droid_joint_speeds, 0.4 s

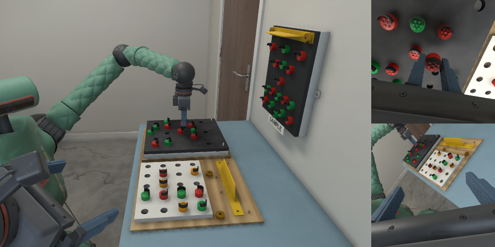R joints 64 101 -25 104 154 -77 -15, 493 -568 310, 43 81 -40, 73 -57 -37, 110. L joints 134 33 -113 100 -55 87 -125, 711 88 126, 0 0 -100, -7 -100 0, 26. Torso joints 271. Base. Camera 617 -887 561, 9 91 -41, 99 -10 1

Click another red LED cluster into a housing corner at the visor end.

[0.00, 0.00, 0.00, 0.00, 0.00, 0.00, 0.00, 0.00, 0.02, 0.12, -0.20, -0.24, -0.03, 0.06, 0.35, 0.87, -0.001, 0.000, 0.000, 0.000]
